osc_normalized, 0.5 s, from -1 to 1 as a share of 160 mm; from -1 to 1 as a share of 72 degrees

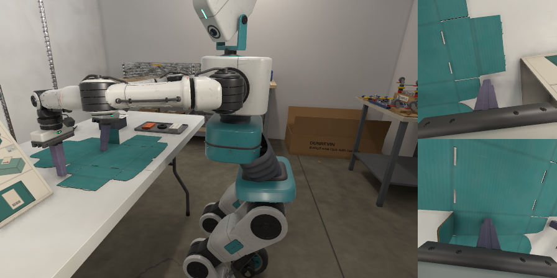R 629 -32 756, 11 21 -97, 0 98 21, 0. L 625 214 758, 0 -1 -100, 0 100 -1, 0. Base. Camera -34 842 1157, 19 -92 -33, -98 -21 2

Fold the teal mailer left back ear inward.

[0.000, 0.000, 0.000, 0.000, 0.000, 0.000, 1.00, 0.000, -0.093, -0.030, 0.000, 0.000, 0.000, 1.00, 0.000, 0.000, 0.000]
